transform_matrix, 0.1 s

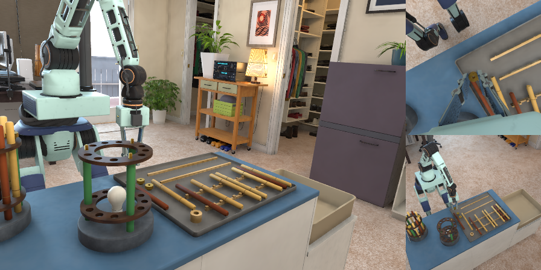R 392 105 783, 0 -1 -100, 20 98 0, 24. Base. Camera 1232 -363 1131, -71 66 -25, 67 74 7
matrix: -0.980 0.199 0.005 0.392 0.199 0.980 -0.005 0.105 -0.006 -0.004 -1.000 0.783; gripper: 0.024
base: 0.000 0.000 0.000

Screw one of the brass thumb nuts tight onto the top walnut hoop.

matrix: -1.000 0.005 0.003 0.419 0.005 1.000 -0.008 0.089 -0.003 -0.008 -1.000 0.832; gripper: 0.000
